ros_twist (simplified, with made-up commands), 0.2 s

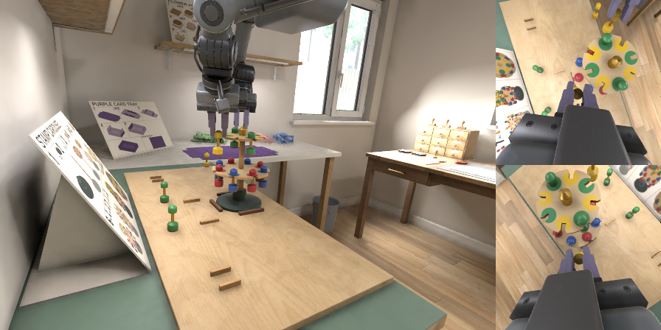R 212 48 230, 25 47 -85, 88 -47 0, 19. L 351 181 245, -25 -46 -85, -88 47 0, 19. Base. Camera 633 807 335, -50 -83 -25, -86 50 6

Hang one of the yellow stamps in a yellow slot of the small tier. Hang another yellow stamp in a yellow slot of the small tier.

right_twist: {linear: {x: -0.027, y: 0.149, z: 0.066}, angular: {x: -0.01, y: 0.02, z: -0.10}}
right_gripper: {position: 0.000}
left_twist: {linear: {x: -0.110, y: 0.076, z: 0.023}, angular: {x: 0.00, y: 0.01, z: -0.13}}
left_gripper: {position: 0.000}
cmd_vel: {linear: {x: 0.000, y: 0.000}, angular: {z: 0.00}}
